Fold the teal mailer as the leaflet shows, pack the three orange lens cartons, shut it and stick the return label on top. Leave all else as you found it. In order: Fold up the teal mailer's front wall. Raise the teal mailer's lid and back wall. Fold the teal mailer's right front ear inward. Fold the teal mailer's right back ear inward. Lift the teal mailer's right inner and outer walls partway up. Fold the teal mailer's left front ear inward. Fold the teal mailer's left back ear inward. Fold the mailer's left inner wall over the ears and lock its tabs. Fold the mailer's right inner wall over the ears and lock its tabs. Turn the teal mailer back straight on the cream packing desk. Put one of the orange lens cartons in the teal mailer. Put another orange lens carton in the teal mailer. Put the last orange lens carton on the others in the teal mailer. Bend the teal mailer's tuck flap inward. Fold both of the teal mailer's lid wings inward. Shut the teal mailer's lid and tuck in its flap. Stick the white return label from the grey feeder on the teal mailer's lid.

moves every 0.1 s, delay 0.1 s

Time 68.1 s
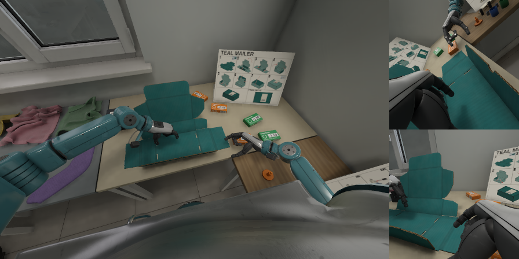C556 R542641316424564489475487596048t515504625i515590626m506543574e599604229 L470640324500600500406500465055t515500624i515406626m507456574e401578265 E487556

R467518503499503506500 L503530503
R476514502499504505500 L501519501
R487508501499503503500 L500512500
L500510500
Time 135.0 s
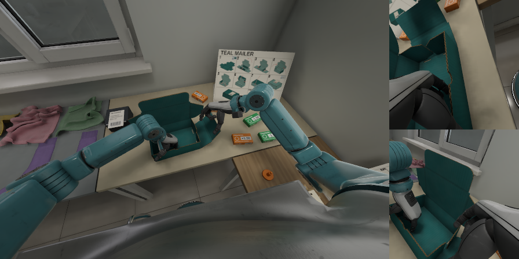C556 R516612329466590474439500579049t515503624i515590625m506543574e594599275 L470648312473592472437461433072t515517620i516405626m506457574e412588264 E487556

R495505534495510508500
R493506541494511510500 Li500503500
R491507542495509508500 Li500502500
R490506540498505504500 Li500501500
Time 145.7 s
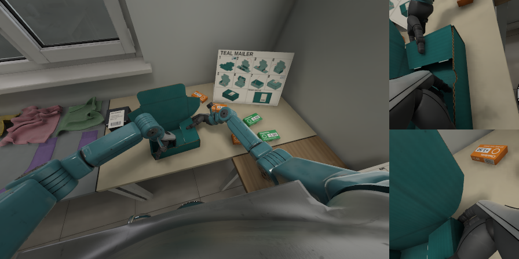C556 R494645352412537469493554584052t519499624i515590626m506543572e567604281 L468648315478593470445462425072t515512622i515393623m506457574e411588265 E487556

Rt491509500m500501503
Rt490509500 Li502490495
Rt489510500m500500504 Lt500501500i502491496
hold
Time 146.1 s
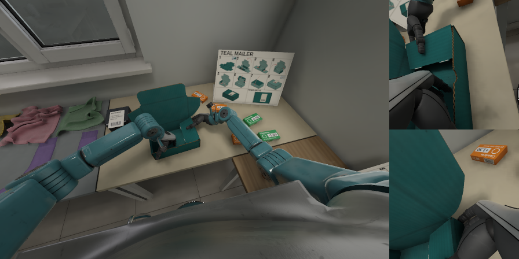C556 R494645352413537469493554584051t519500624i515590626m506543572e567604281 L468648315478593470445462425072t515512623i515392623m506457574e411588265 E487556

Rt489511500 L499507500
Rt488511500 Li502492496
Rt488512500m499501505 L499506500
Rt487513500 L498502500501501499500i502492497
L497497500505502496500i502493497
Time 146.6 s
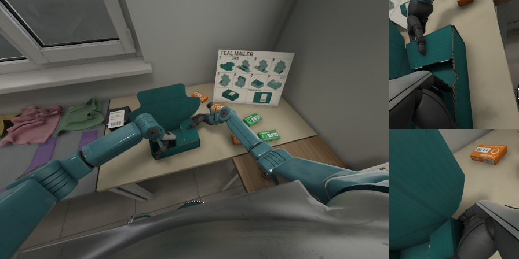C556 R494645352413537469494554584051t518500624i515590626m506543573e567604281 L468648315478593470445462425073t515513623i515393623m506457574e411588265 E487556

Rt487514500m500501505 L497489501509503493500
Rt487514500 L499484502512504490500i499505502
Rt486515500 L504484503514504488500i499507503
L508486504515504488500i499507503
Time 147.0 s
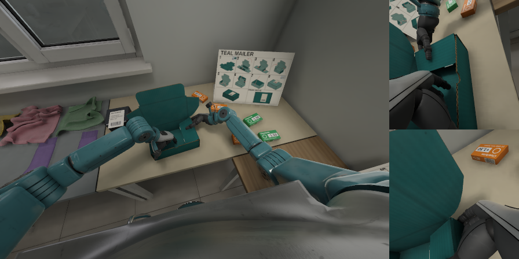C556 R493645352413538469494555584051t517501624i515590626m506543574e567604281 L468644315486597482439478424076t515513623i517387621m506457574e405588259 E487556

Rt486515500 L511487504514504488500
Rt486516499m501500503 L515489506513504488500
Rt485516499 L523494509508503492500
R499509498t485517499 L528501511502501498500
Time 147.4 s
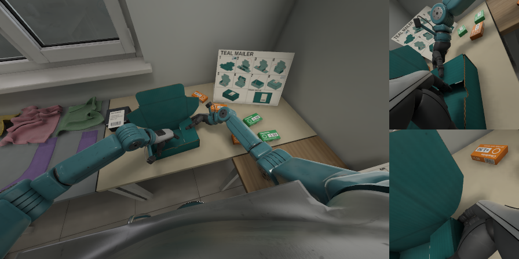C556 R493645352413538469494555584050t517501624i515590626m506544575e567605281 L473639318503600503433504425073t515513623i516394624m506457574e400590252 E487556

R500505498501499501500 L527509511496499503500
R501500498 L522516508493498506500
R501496499501500502500t486516499 L519517507494498505500
R501495499m500499501 L518516506497498503500
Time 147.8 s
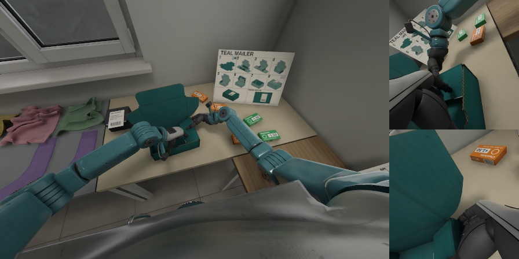C556 R494643352413538470495555583045t511508625i515591626m507544576e568605280 L485642321500600500434500425074t516514622i516394624m506457574e413593260 E487556

R501496499t492509499 L518515506500500501500t499497501
Rt494504499i500499499 L518514506501501499500
Rt495500499i500498499m499499500 L517513506501502499500t497495501
Rt496497499i500497500 L517512506501503499500t497494502
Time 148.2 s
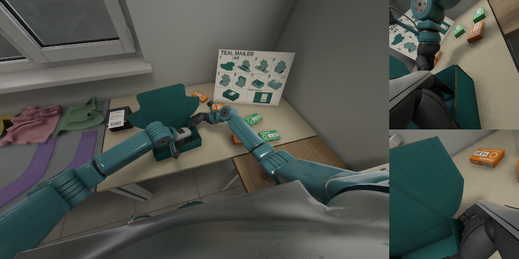C556 R495642352412538471495554584039t508514624i515592625m507544575e569605279 L492647324499600500435499424072t518516622i513400625m506457574e420595261 E487556

Rt497496499m499498500 L516510506501503499500t496494502i504492498
Rt498495499i499496500 L515507505501503498500t495493502i504489497
R495500496500499501500t500495499m500497500 L511506504t495489503i506488497
R493502495t501495500 Lt495488503i506487496
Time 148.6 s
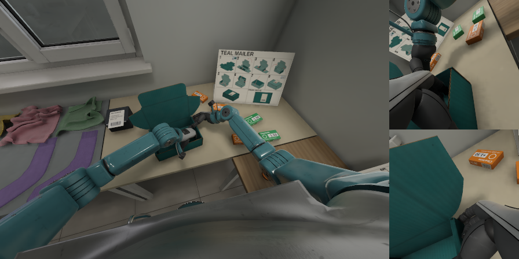C556 R496642353412538471495554584043t506510624i515592625m505545574e569605280 L496649325500600502434501424074t517518621i512402626m506457574e423596262 E487556

R493507495t506495501i500495501 Lt495489503i507485496
R493512494t508496501m501497501 Li508484495
R494517494t507498501 Li509483494
R494518494 Lt495490502i509482494
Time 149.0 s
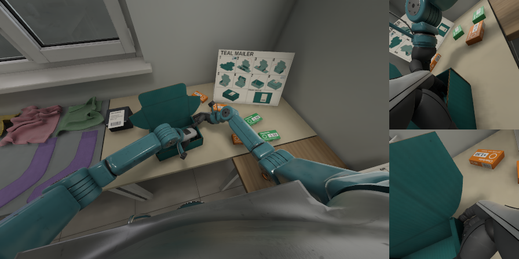C556 R496644353412537471494553585047t513503624i516590625m506542570e568605280 L497650326500600502435501424070t516514622i513400625m506457574e424596262 E487556

R495515494t501501500m500499504 L503503502i509483494
R495512494m500499505 L501503502500504498500i509483493
Rt496505500i498497500m500500506 L500503502t495495500i509482493
Rt495507500m500501507 L499503501t495497500i510483493
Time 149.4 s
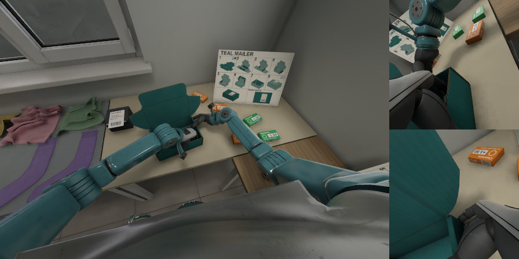C556 R495646353412537471494553585051t519499624i516589626m507540569e568605280 L496650326499600501435500424068t516509623i514398625m506457574e424596262 E487556

Rt494507500i498498500 Lt494498499i509482492
R495510494t493507500m499502508
Rt492506501 L501502502
Rt492506501i498498500m499503509 Lt493499499
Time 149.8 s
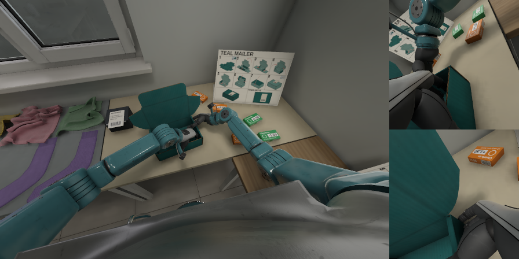C556 R495646353412538471495553585048t519502624i516590625m507540570e568605280 L495650325499600501435501424066t517507623i516395623m506457574e423596262 E487556

Rt491507501 Lt493500500i508487495
Ri497498500m500503509 Li507489496
R495513494t490509500m500503509 Lt493499500i507491497
R494515494t490510500m500504510 Li506493498
R494517494 Li506495499
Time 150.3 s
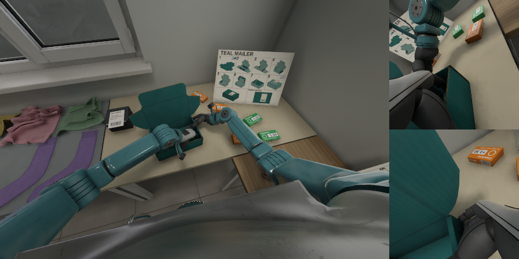C556 R495646353412538471495553584050t518500624i515591626m506541571e568605281 L495650325499600502435501424069t516509623i516394623m506457574e423596262 E487556

R495517494t489511500m499505511 Li506497499
Rm499505511 Li505498500
R495517493t488513500m499505511 Li504498500
Rt487514500 Li503500501
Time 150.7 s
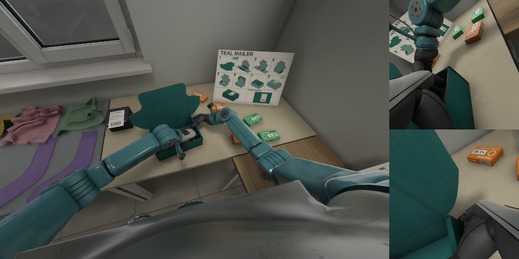C556 R495646354412538472496553585052t518500624i515590626m506543573e567604281 L496650325500600502434501425066t514509623i518398624m506457574e423596262 E487556

Rt487514500m500504510 Lt496498500
R496517492t486515500 Lt497498500i502500500
R496518492t486515500m500503510 Li500500499
Rt485515500i499497500 Lt498498500i499499500
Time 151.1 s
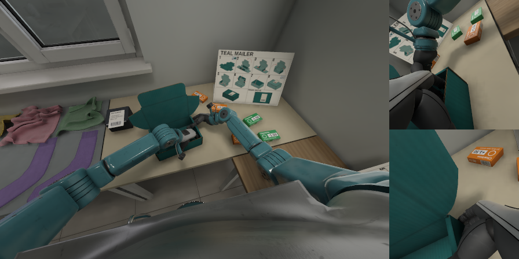C556 R495646354412539472496553585051t518501624i515590626m506545574e567604281 L496650325500600501433501425065t513509623i520401626m506457574e423596262 E487556

Rt485516500 Li498499500
Rt484516499m500502509 Lt499499500i500501500
Rt484517499m500501509 Li500501500
Li498498499
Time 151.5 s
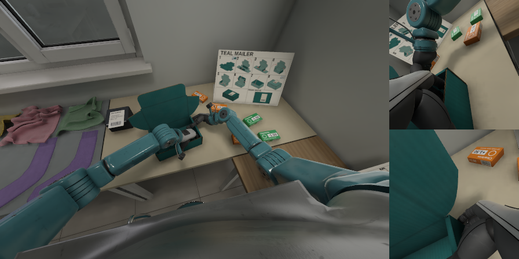C556 R494646354412539472497553585051t518501624i515590626m507545575e567604281 L496650325501600502433502426064t514508623i519402626m506457574e423596262 E487556

Rt483517499i499498499 Lt499499500i497494499
Li498493498
Rt483517499m499500508 Li498493498
Rt483518498 Li498492497
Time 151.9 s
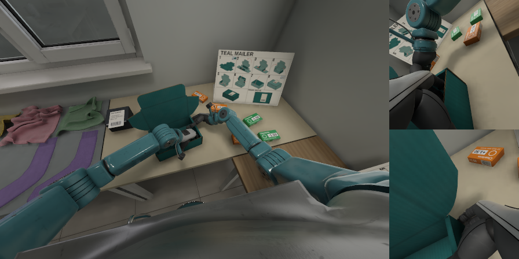C556 R494646354412539472497553585051t517502624i515590625m507545575e567604281 L496650325501600502433501426065t515508623i516400625m506457574e423596262 E487556

Rt482518498 Li498492497
Ri499498501m500500507 Lt499500500i499492496
Rm500499507 Li500491496
Li500490496
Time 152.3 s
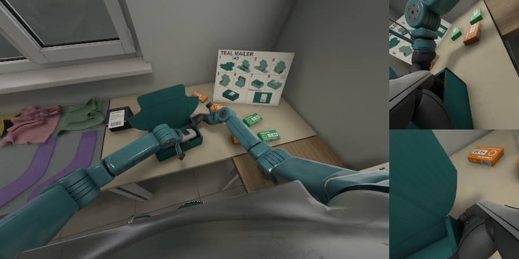C556 R494646354412539472497553584049t516503624i515590625m506544576e567604281 L496650325500600501433501426066t516508623i514399625m506457574e423596262 E487556

Rt482517498m500499506 Li501489496
Li501488495
Rm500499505
Rt481518499 Li501488495
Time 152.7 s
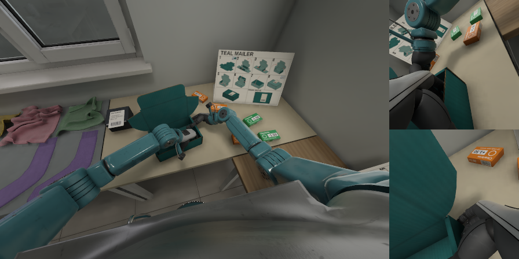C556 R494646355412539472497553584049t516503624i515590626m506544576e567604281 L496650325500600501433501426066t516508623i515398625m506457574e423596262 E487556

Rm499498504 Lt498499500i501487495
hold
Rm500498503 Li502486494
Rt482521498
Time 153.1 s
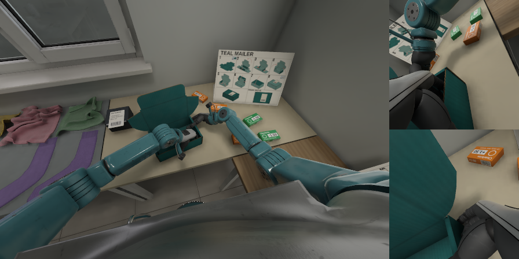C556 R494646355412539472497554584051t515500624i515590626m505544576e567604281 L496650325500600501433501426066t516508623i515397625m506457574e423596262 E487556

Rt482522498i500498500m500498502 Li502486494
Rm500497502 Li502485493
Rt482522498
Rt482522497m500497501
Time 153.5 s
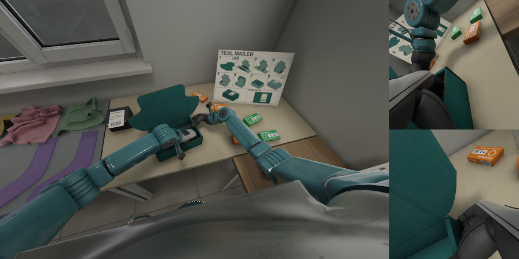C556 R494646355412539472497554584050t515501624i515590626m506544576e567604281 L496650325500600501433501426066t516508623i515397625m506457574e423596262 E487556

Rt482523497 Lt497500500i501484493
hold
R500517490i499499499m501496500 Li501483492
hold
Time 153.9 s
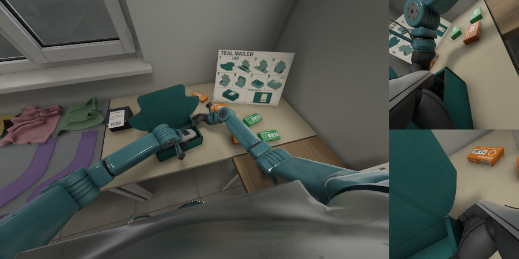C556 R494646355412539472498554584048t516504624i515590625m506544575e567604281 L496650325500600501433501426067t516508623i515396624m506457574e423596262 E487556

R500518490
Rm500496500
Rt481521498m500496500
Ri499500501 Li501484492
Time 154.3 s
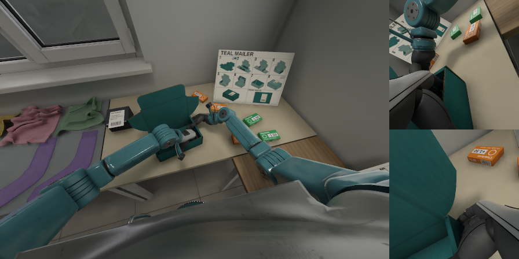C556 R494647354412539472497554584049t516503624i515591625m506543574e567604281 L496651325500600501433500426067t516508623i515395624m506457574e423596262 E487556

hold
hold
Lt497499500i502483492
Rt480523497i499498500
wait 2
Rm500498501 Li501483492
Rt480523497 Li501483491
Ri499497500
Rm500498502
R499518491t478517498i499504500 L499499505500499499500
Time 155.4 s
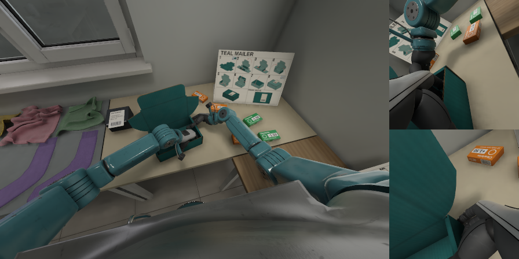C556 R494646354412539472497554584048t516504624i515591625m506543573e567604282 L496651325500600501433500426067t516507623i515395624m506457574e423596262 E487556

R499519490t477512499i499507501 L494498503500495499500
R498519490t477512499i500508500 L488500502500492499500
Rt478514499i501506500 L483503500500491499500i501487493
R499516491i501502500 L483508498499493500500i500493495e489502491
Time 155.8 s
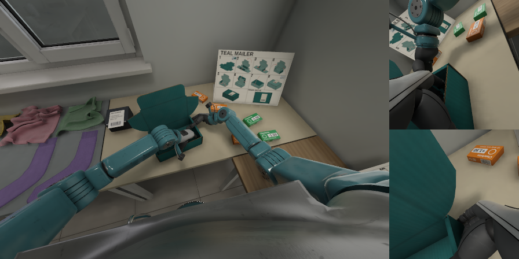C556 R494647354412539472497555584059t515496624i514598626m506542573e566604281 L493650324500600501438500421071t516507623i516386620m506457574e422597260 E487556

R500511492t478519499m500499503 L485514498i499506503
R501503494 L487515499500499500500t497501499i499510505
R503494497t480518499 L491510500500500500500i499510504
R512489503502497503500
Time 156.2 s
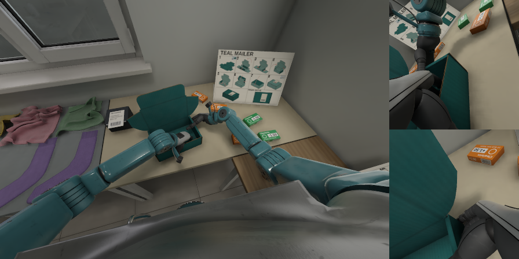C556 R494646354413539471497555583059t512497625i515600625m506543574e567604281 L489654323499600500444500417070t515507623i516388621m506457574e419598257 E487556

R525491510502495503500t487510498 L496503501i500505502
R534495513503491502500t489506498 Li500505502
R536500510504486501500t493501498m500500501 Lt501503501i499508503
R531502501506484498500t496497499m500502499 L495503498t502504501i499512505
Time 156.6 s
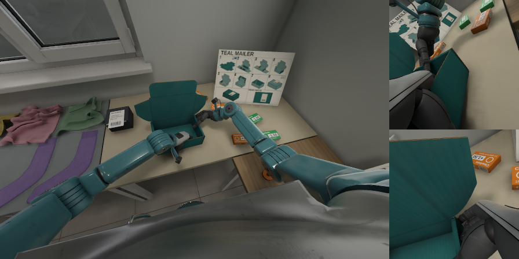C556 R501642356414539466491554584048t501508625i515601625m506541576e571602284 L489653323501600502443502418071t513507622i516386620m506457574e419598257 E487556

R525503491510484496500t496496499 L495496497t502504500i498514505
R521503482513484494500t493496498 L494485496498499502500i497516506
R517502478513484494500t493494498 L493473496498498502500t501501500i497514505
R514501478513484494500t493493498 L495463499i498504501
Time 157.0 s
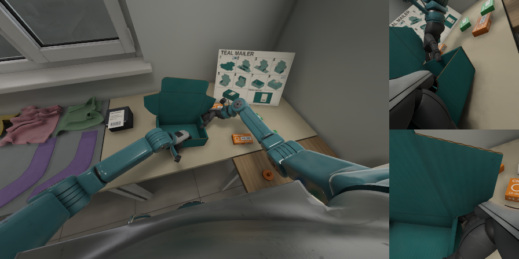C556 R511642351426549454475543587055t512502626i515601625m506543575e578600284 L488648322500600500444500417069t515512623i515400625m506457574e416596257 E487556

R512501480513485494500t494494498 L497460500i500495498
R510497482514485493500t492493497m500500499 L497464501499499501500i501492498
R509494486515484492500t488492497 L497471500t496497501i501493498
R508488494515485492500t489494497 L493481498499498500500
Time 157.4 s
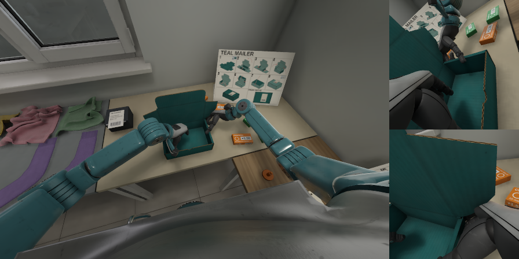C556 R516641344440564452462531587062t514495624i515600625m506543574e585601280 L486633322499600499445499416071t516513623i515399625m506457574e414593261 E487556

R507482500514487492500 L485488497500496500500t499499500i500497499
R506480503515488491500t494498499 L473490494500492500500e479495490
R507479504515488491500t493498499 L462488491500489499500
R507479505515488491500 L454485490500486499500t501500500
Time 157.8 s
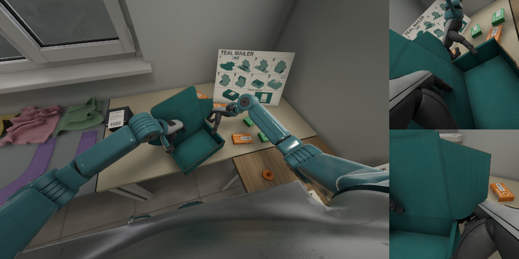C556 R519635344454577456452520585063t516494624i515600625m506543574e588598281 L481628320500600499449499414072t515512623i518394624m506457574e410591259 E487556

R507478505515488490500 L452485488499485499500i496500499
R506478505515488491500 L452485488499485499500
R506479504514488491500 L452485488500485499500i497499499
R506479504515488491500 L452485488500485499500i497496498
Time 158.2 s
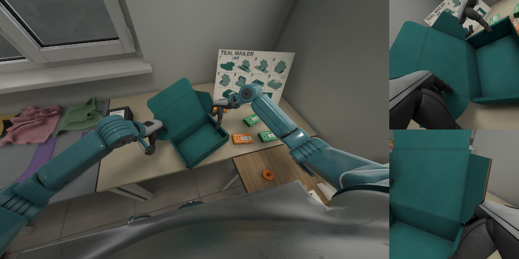C556 R522626347473591468441510580063t518494624i513601625m506543574e592593286 L461620314503600499469500405070t516512623i516399625m506457574e394587246 E487556

R505479504515487491500t488498498 L453485487499485499500i497493497
R505479504514487491500t487498498i504499501 L453484488499485500500i497492497
R506480504514487491500t487498498 L454485488500485500500i498492497
R505482503512489493500i501500500 L461487489500488499500i501497499e478478476
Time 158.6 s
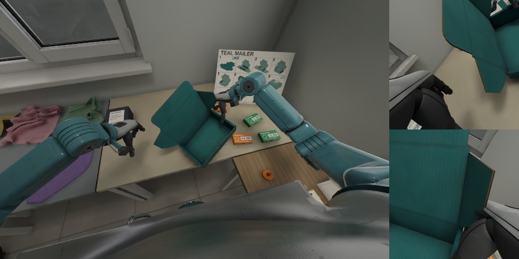C556 R525618349487598482431504573064t511493623i515601625m506543574e594590288 L444615310504600499487500401071t516512623i513396624m506457574e385582238 E487556

R504486503510492494500t500500501i499500500 L471490491500491499500i502501501e483481482
R502492502506495496500t507501502 L482493496500494500500e491488490
Rt508501502
R500499500
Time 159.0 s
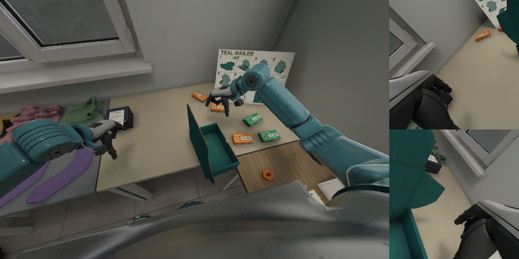C556 R527612350497600496423501564064t511492624i515600626m506543574e596586290 L431610306505600501501500400072t516512623i515395624m506457574e378574230 E487556

Rt503501500 L500501499
hold
hold
Li501499500m500500504
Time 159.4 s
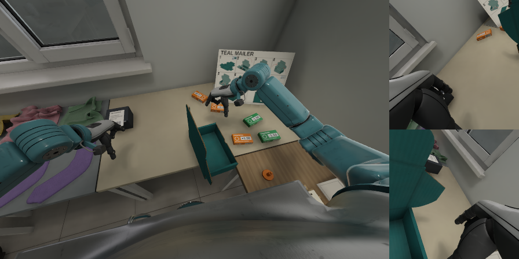C556 R527612350497600496423501564063t515494624i515600626m506543574e596586290 L431610306505600500501500400071t516512623i515396624m506457574e378574229 E487556

Li503498500m499497520
Li505498500m498476542
Li505499500m498445544
Lm499448527
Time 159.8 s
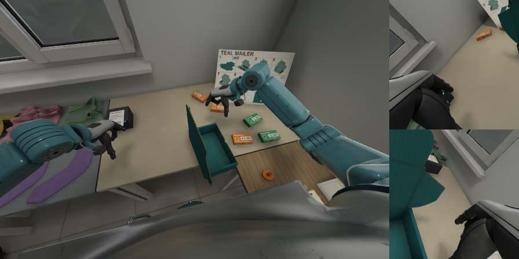C556 R527612350497600496423501564063t515493624i515600626m506543574e596586290 L431610306505600500501500400084t516512623i520394624m504433618e378574229 E487556

Lm500463508
Lm500483500
hold
hold
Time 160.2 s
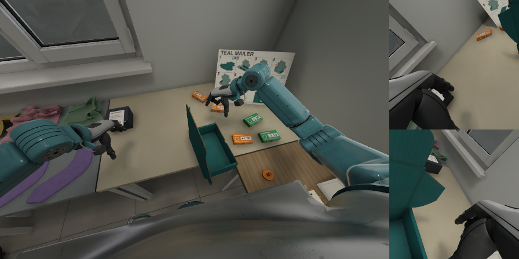C556 R527612350497600496423501564063t515493624i515600626m506543574e596586290 L431610306505600500501500400096t516512623i521394624m504395626e378574229 E487556

hold
Rt500499500i501501500m500500506
Rt500497500i503503500m499505524
Rt500496499i505505499m498528544
Rt500496499i505505499m497551543
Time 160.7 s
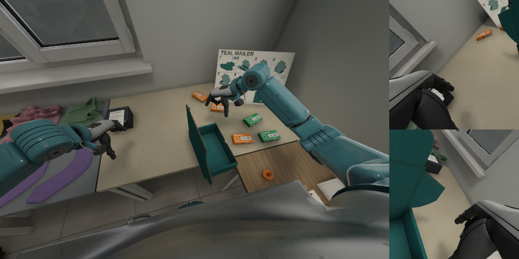C556 R527612350497600496423501564067t515491624i517601625m506545591e596586290 L431610306505600500501500400096t516512623i521394624m504394625e378574229 E487556

Rm497556524
Rm501536506
Rm501516499
hold
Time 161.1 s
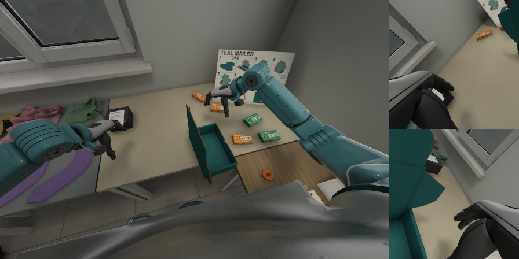C556 R527612350497600496423501564096t515488623i521605625m503603626e596586290 L431610306505600500501500400096t516512623i521394624m504394625e378574229 E487556

hold
R501501498500496500500t500504501i500495501m500495500
R502503496501492500500t500509501i500490501m500490500
R504506493501487500500t500513501i500489500m500488500
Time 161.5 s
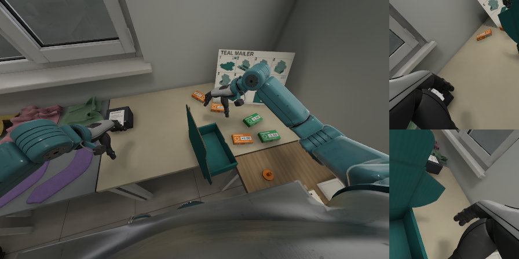C556 R527613350498600496421501561096t515490624i521600626m504603625e597586290 L431610306505600500501500400096t516512623i521394624m504394625e378574229 E487556

R505507490501483500500t500513500i500493499m500488500
R505508489500482500500t500512500i500492499m500488500
R505508489500482500500t500512500i500489500m500488500
R505508489501481500500t500513500i500489500m500488500
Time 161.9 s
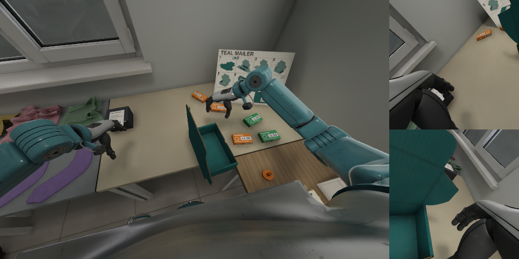C556 R529615346498600497410500544069t515505624i521590625m504589625e599586289 L431610306505600500501500400096t516512623i521394624m504394625e378574229 E487556

R505508489501481500500t500511500i500488500m500488500
R505508489501482500500t500510500i500488500m500488500
R505508489501482500500t500508500i500495500m500495500
R505509489500481500500t500502500i500495500m500496500
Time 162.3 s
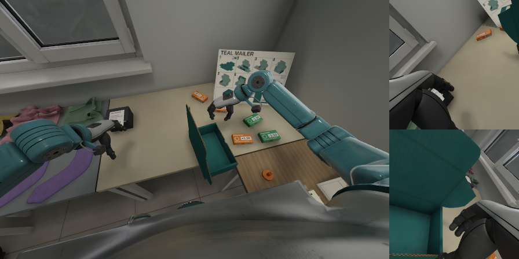C556 R531619341499600498401499515037t515520624i521573626m504572625e600585288 L431610306505600500501500400096t516512623i521394624m504394625e378574229 E487556

R505508489500481500500t500503500
R505508489501482500500t501504499i500495499m500497499
R505509489501482500500t500501500i500499500m500499500
R505513490501482500500t500501500
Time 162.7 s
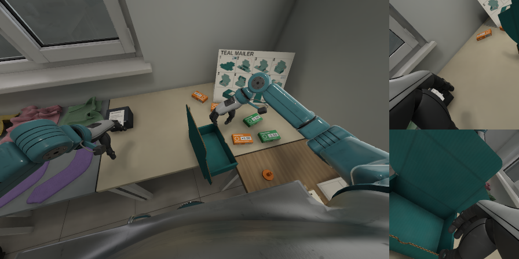C556 R534622337499600499401499488029t515525624i521568625m504569625e600585288 L431610306505600500501500400096t516512623i521394624m504394625e378574229 E487556

R504517491500484500500
R503521493500489499500
R502524496500494499500
R500525499
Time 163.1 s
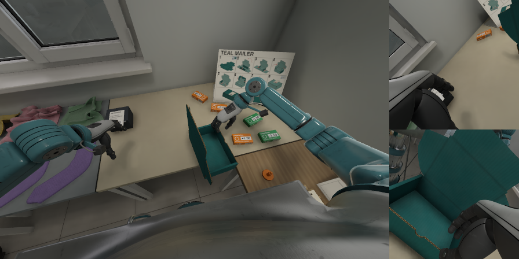C556 R535630333500600500405500468030t515525624i521569626m504569625e599586288 L431610306505600500501500400096t516512623i521394624m504394625e378574229 E487556

R500525500
R500523500
R500519500
R500511500
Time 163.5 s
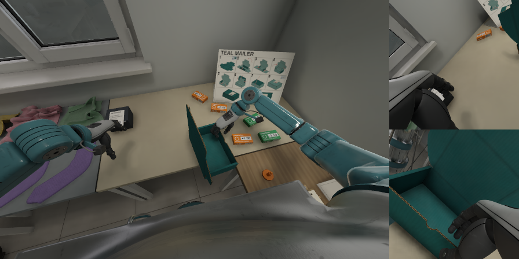C556 R535640333500600499406500467030t515525624i521569626m504569625e596589287 L431610306505600500501500400096t516512623i521394624m504394625e378574229 E487556

R500504500
hold
hold
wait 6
R501500500t500504500i500495500m500495500
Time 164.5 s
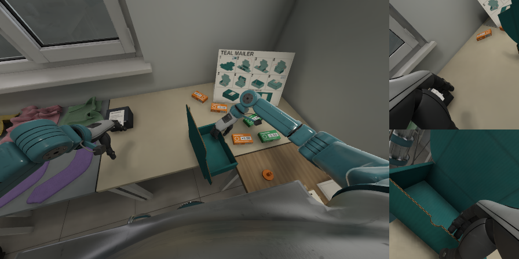C556 R535642333500600500405500467030t515525624i521569626m504569625e596590286 L431610306505600500501500400096t516512623i521394624m504394625e378574229 E487556

R502500500t500505500i500494500
R502500500i500494500m500495500
Rt500504500i500494500m500495500
Rt500504500i500494500m500495500
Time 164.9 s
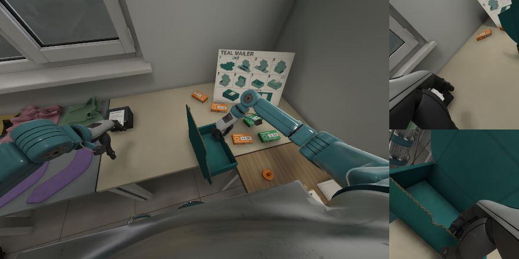C556 R536642333500600500405500467018t515530624i521562626m504563625e597589286 L431610306505600500501500400096t516512623i521394624m504394625e378574229 E487556

Rt500504500i500494500m500495500
Rt500504500i500494500m500495500
Rt500504500i500494500m500495500
Rt500504500i500493500m500494500
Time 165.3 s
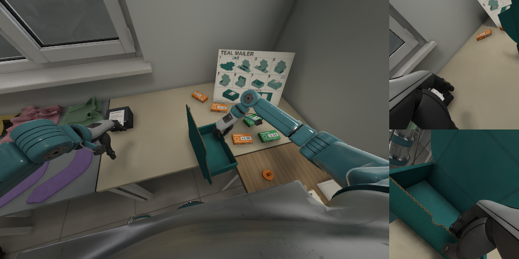C556 R536642333500600500405500467006t515535624i521555626m504556626e597589286 L431610306505600500501500400096t516512623i521394624m504394625e378574229 E487556

Rt500504500m500494500
Rt500505500i500499499
Rt500502499i500496499m500499499
Rt500508497i499493497m500498498
